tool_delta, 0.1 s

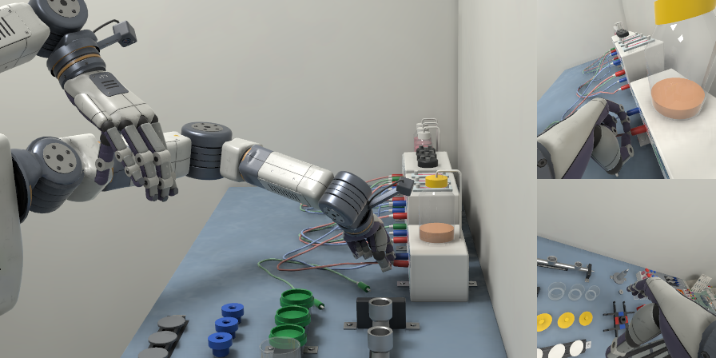R -178 268 1057, 0 100 0, 78 0 -62, 96, tips 15 -12 123, 21 106 124, 4 106 125, -13 107 122, -28 104 102. L 195 583 1560, 35 93 5, -3 6 -100, 0, tips 16 -36 105, 22 -50 107, 7 -46 63, -10 -43 56, -22 -42 51. Base. Camera 614, -1 25 97, 100 5 0

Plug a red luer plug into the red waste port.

R499498499500500500500 L518505507499501500501t503494498i498505497m500500500r500500500l500500500 B500500500
